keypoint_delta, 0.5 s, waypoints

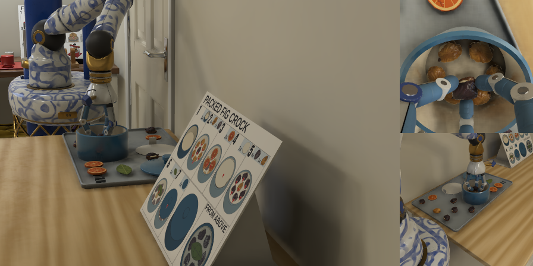R -266 475 1788, 0 100 0, -70 0 71, 25, tips 0 -19 146, 18 11 146, -18 11 146. Base. Camera 1341, 0 25 97, 100 -1 0

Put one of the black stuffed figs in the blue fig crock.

R500534500489500511510500490t500502500i499499499m502498499 B500500500
